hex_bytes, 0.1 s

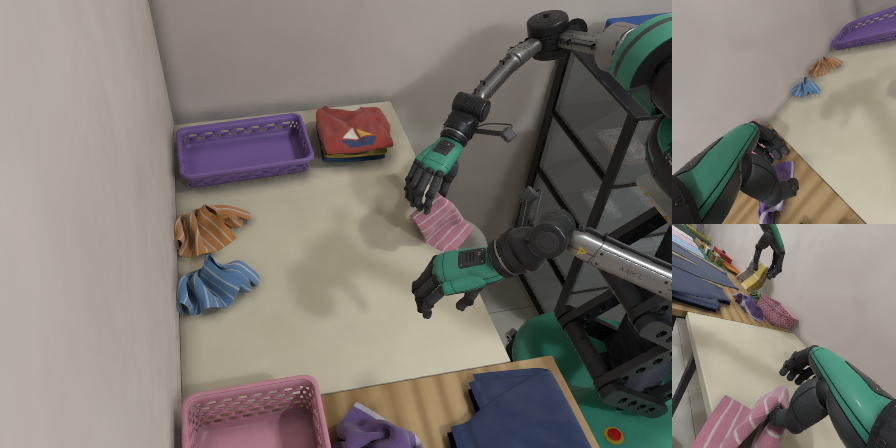R 202 912 1005, -18 93 -32, -58 -36 -73, 48, tips 15 16 124, 21 78 125, 4 78 125, -13 78 122, -28 81 109. L 173 796 651, -9 100 2, 98 9 -15, 36, tips 15 -22 124, 21 -72 125, 4 -72 125, -13 -73 122, -28 -75 109. Base. Camera 1772, 0 69 72, 100 0 0

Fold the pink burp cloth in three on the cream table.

81B7F280783A7BA8BD7ED800800800800800800800800800800800800800800800800800800800800800A1F800800800800800800800800800800800800800800800800800800
